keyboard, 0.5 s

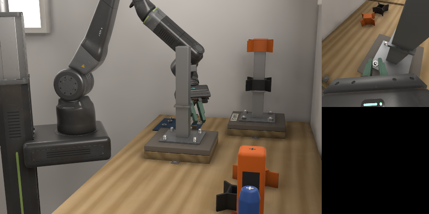R 121 344 1308, 19 70 -69, -97 0 -26, 16. Camera 438, 0 23 97, 100 1 0

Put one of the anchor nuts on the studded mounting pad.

> d2 f21 s7 x16
